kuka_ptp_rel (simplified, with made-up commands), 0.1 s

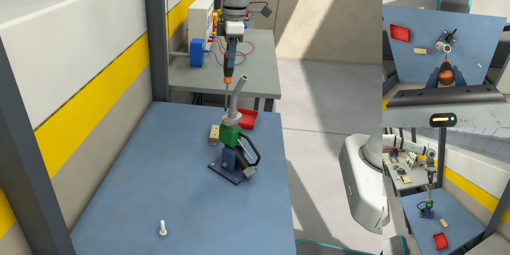R joints 4 14 94 0 72 162, 557 -35 422, 1 0 -100, -24 97 0, 33. Torso joints 511. Base. Camera 448 816 744, 22 -81 -55, -97 -26 0

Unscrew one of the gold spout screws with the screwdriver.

PTP_REL {A1 -0.03, A2 0.21, A3 0.76, A4 0.00, A5 -0.97, A6 0.03}
GRIP(23.4)
